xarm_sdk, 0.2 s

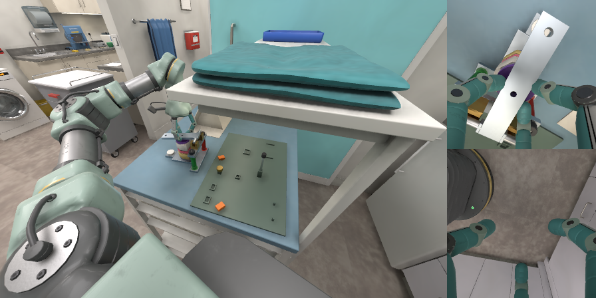R 233 -440 57, 0 0 -100, -3 -100 0, 70, tips 0 -43 147, 38 22 147, -37 21 147. L 425 477 129, -5 -2 -100, 15 99 -3, 30, tips 0 21 144, 26 -14 147, -17 -6 143. Base. Head 34 40. Camera 94 48 483, 63 43 -65, 56 -83 0
right.set_servo_cartesian([233.4, -440.2, 56.6, 179.8, 0.1, -1.9])
right.set_gripper_position(421)
right.move_thumb(0.0, -42.9, 146.6)
right.move_index(37.8, 22.1, 146.9)
right.move_middle(-37.3, 21.5, 146.7)
left.set_servo_cartesian([425.3, 476.9, 128.8, -178.5, -2.5, 171.2])
left.set_gripper_position(181)
left.move_thumb(0.0, 21.5, 144.4)
left.move_index(25.9, -14.4, 146.9)
left.move_middle(-17.1, -6.2, 142.8)
base.move(0.0, 0.0, 0.0)
head.move(34.3, 40.1)

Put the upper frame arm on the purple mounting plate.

right.set_servo_cartesian([233.3, -440.2, 56.7, 179.9, 0.1, -1.9])
right.move_thumb(0.0, -43.0, 146.6)
right.move_index(37.3, 21.8, 146.3)
right.move_middle(-37.3, 21.6, 146.8)
left.set_servo_cartesian([424.9, 477.3, 122.6, -178.6, -2.6, 171.2])
left.set_gripper_position(93)
left.move_thumb(0.0, 16.1, 142.0)
left.move_index(10.9, -4.4, 140.7)
left.move_middle(-11.5, -9.4, 141.9)
